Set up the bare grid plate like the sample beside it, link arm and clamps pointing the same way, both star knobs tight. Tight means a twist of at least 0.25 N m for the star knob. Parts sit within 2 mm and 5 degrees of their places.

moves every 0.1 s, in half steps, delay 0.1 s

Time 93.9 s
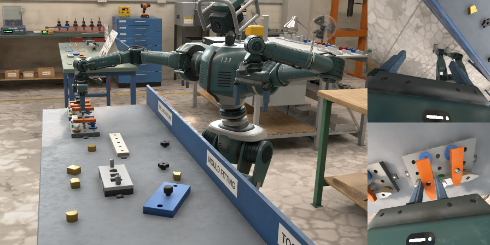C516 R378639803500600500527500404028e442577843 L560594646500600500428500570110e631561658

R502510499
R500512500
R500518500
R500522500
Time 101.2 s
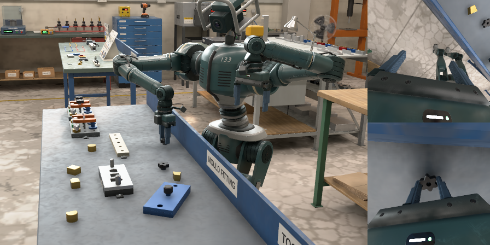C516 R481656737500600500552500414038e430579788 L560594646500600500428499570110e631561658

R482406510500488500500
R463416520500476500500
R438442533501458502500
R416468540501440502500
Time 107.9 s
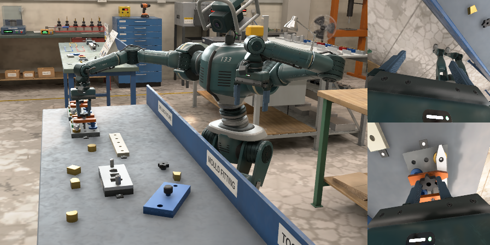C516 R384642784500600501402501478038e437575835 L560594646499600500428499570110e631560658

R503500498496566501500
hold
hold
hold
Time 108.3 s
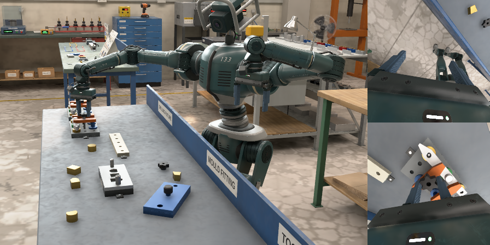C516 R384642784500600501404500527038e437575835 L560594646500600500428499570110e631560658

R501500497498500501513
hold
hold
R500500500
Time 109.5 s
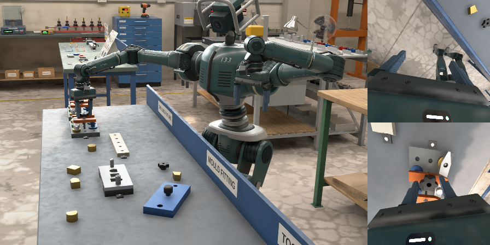C516 R384642784500600500426500433051e437575836 L560594646499600500428499570110e631560658

R500500500500390500500
R500500500501388502500
R500500500501388502500
R500500500501390502500e502496499
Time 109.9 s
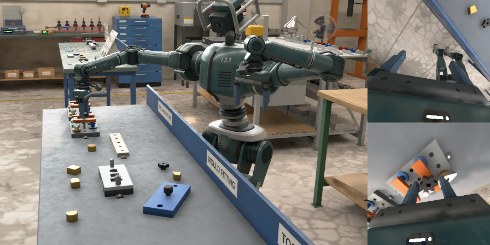C516 R384642784500600500497500400051e437576836 L560594646499600500428499570110e631560658

R500500500500390500500
R499500498500390500500
R500500500501390502500
R500500500501388502500
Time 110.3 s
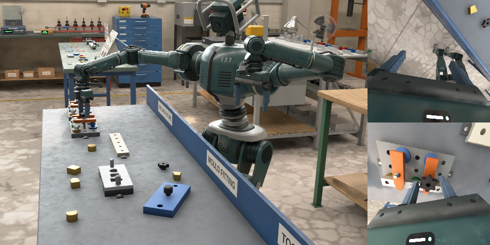C516 R384642784500600500570500428051e437575835 L560594646499600500428499570110e631560658

R500500500500388500500
R500500500500390500500e502496499
R500500500499390503500 Le498508497
R500500500499390503500
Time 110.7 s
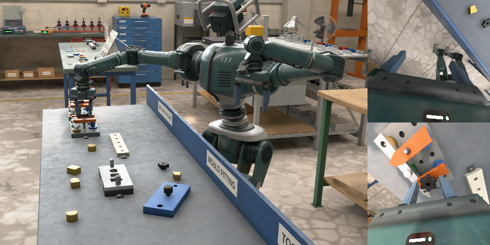C516 R384642784500600500600500501051e437576836 L560594646499600500428499570110e631560658

R500500500501390502500
R500500500502390499500
R500500500500390500500
R500500500501388502500e501496497
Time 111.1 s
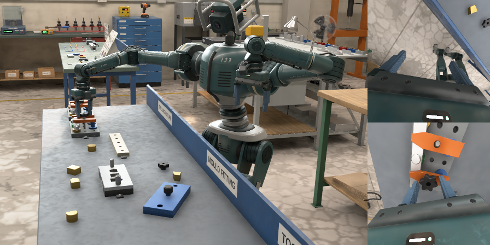C516 R384642784500600500569500572051e437576836 L560594646500600500428499570110e631561658

R500500500501388502500
R500500500501390502500
R500500500500414500500
R500500500500456500500
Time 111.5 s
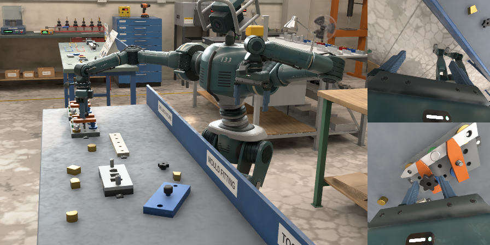C516 R384642784500600500495500600051e437576836 L560594646499600500428499570110e631561658

hold
hold
hold
R500500500500500500477
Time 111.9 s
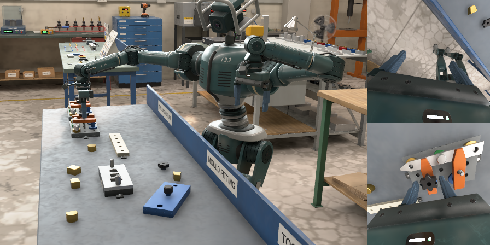C516 R384642784500600500475500597051e437576836 L560594646500600500428499570110e631561658

hold
hold
hold
hold
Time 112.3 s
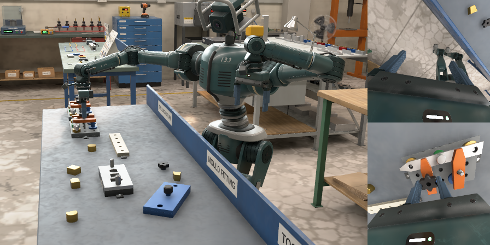C516 R384642784500600500475500597038e437576836 L560594646499600500428499570110e631561658

hold
R502500499500524500500
R502500499500568500500
R502500499499598498500
R502500499499610498500e501494497
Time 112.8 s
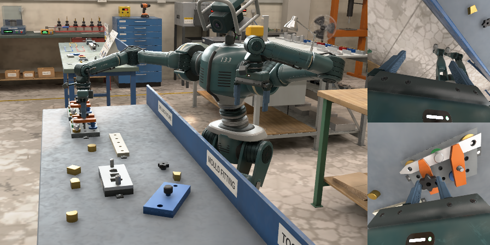C516 R384642784500600500497500600038e437576836 L560594646500600500428500570110e631561658

R500500500499612498500
R500500500499612498500
R502500499497610499500
R502500499496610498500
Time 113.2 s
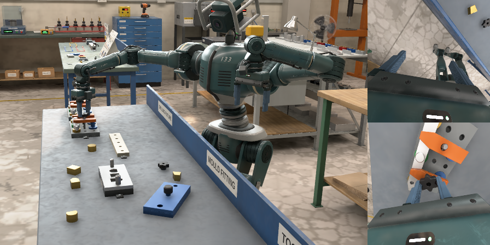C516 R384642784500600501570500572038e437575835 L560594646499600500428499570110e631560658

R502500499496612498500
R503500501496612498500
R503500501496610498500e502494503 Le501500502
R503500501496610498500
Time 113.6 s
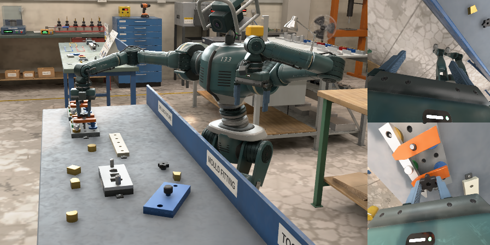C516 R384642784500600501600500499038e437576835 L560594646500600500428499570110e631560658

R503500501494610499500
R503500501496612501500
R503500501497612499500
R503500501497610499500
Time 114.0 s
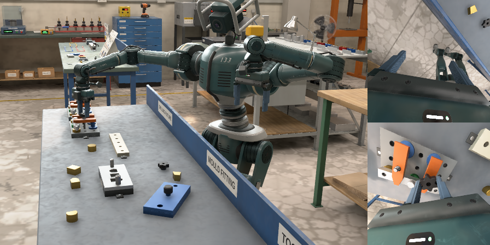C516 R384642784500600501569501428038e437575835 L560594646500600500428500570110e631560658

R504500499497610499500
R504500499496612501500e502496503
R504500499496612501500
R504500499496612501500
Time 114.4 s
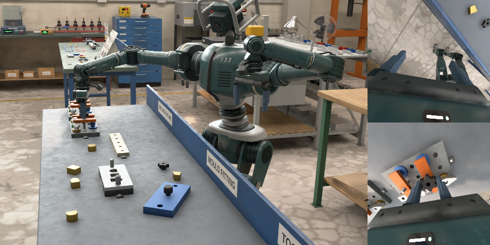C516 R384642784500600502496502400038e437575835 L560594646500600500428500570110e631560658

R503500498496612501500
R503500498496610501500
R503500498496610501500
R503500498496610501500e503496505 Le500502500
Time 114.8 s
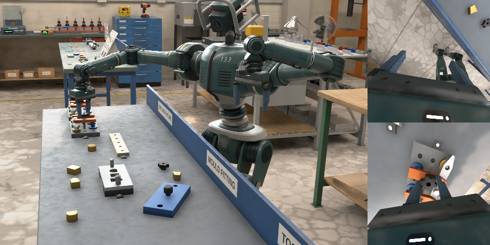C516 R384642784500600502425501434038e437575835 L560594646500600500428500570110e631560658

R503500498496610501500
R503500498496612501500
R503500498497588502500
R502500496497544502500
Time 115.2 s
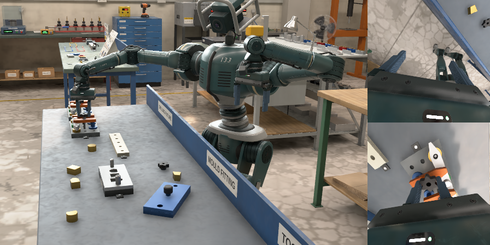C516 R384643784501600501400501508038e437575835 L560594646500600500428500570110e631560658

R501500497497512502500
hold
hold
R501500497497500502513
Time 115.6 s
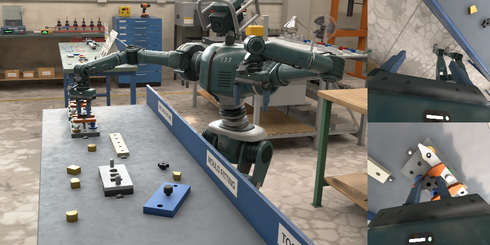C516 R384643784501600501404500528038e437575835 L560594646500600500428500570110e631560658

hold
hold
hold
R500500500500474500500
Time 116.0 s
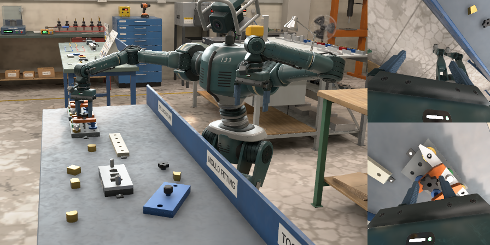C516 R384643784500600500404500528051e437575835 L560594646499600500428499570110e631560658

R500500500500432500500
R500500500501402502500
R501500502501392502500
R500500500501390502500e502496499
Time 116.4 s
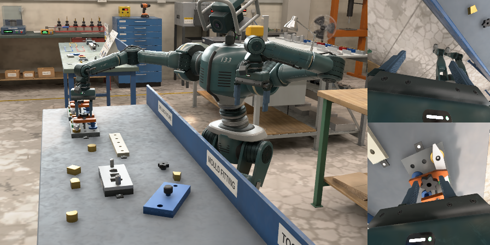C516 R384643784500600500403500477051e437576836 L560594646499600500428499570110e631560658

R500500500500388500500
R499500498500388500500
R500500500501388502500
R500500500499390503500
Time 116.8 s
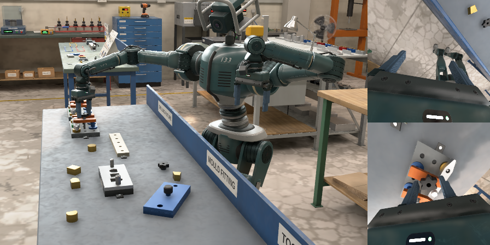C516 R384643784500600500449500414051e437575835 L560594646499600500428499570110e631560658

R501500502501390502500
R500500500501390502500e501496497
R500500500500390500500
R499500498500388500500
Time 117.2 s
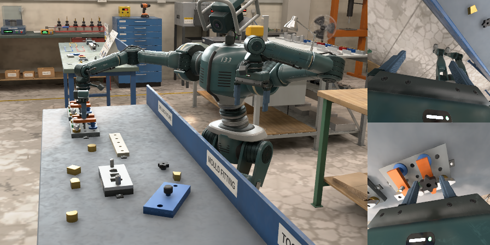C516 R384643784500600500527500404051e437576836 L560594646499600500428499570110e631560658

R500500500501390502500
R500500500501390502500
R500500500500390500500
R500500500500388500500e502496499
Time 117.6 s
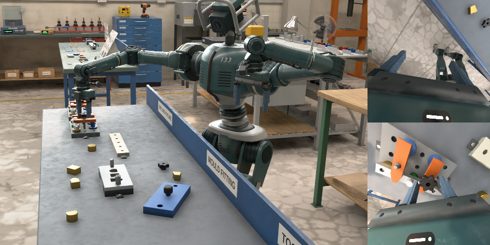C516 R384642784500600500588500453051e437576836 L560594646499600500428499570110e631560658

R500500500499390503500
R500500500499390503500
R500500500501390502500
R500500500501388502500
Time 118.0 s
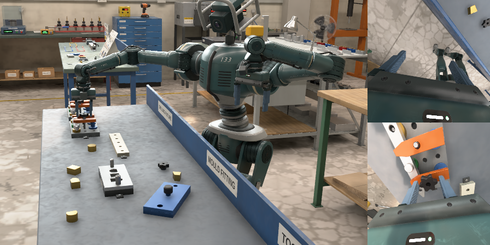C516 R384643784500600500595500530051e437576836 L560594646499600500428499570110e631560658

R500500500501388502500
R500500500501390502500e499494498 Le500502500
R500500500503390501500
R500500500500388500500
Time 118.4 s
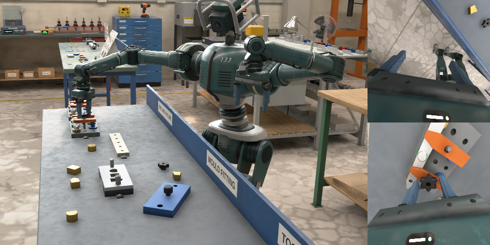C516 R384643784499600500544500590051e437576836 L560594646499600500428499570110e631560658

R500500500500388500500
R501500502500414500500
R500500500501456502500
hold
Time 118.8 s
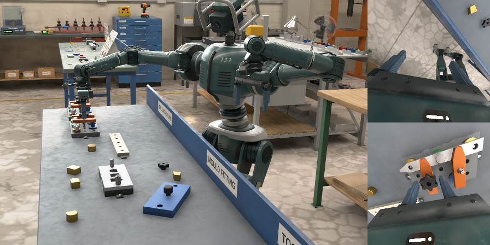C516 R384643784500600500477500597051e437576836 L560594646499600500428499570110e631560658

hold
hold
hold
R500500500500500500477
hold
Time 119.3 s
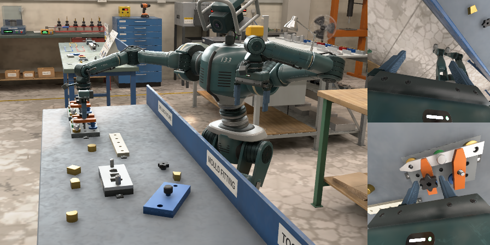C516 R384643784500600500476500597051e437576836 L560594646499600500428499570110e631560658

hold
hold
R502500499500508500500
R502500499499546498500
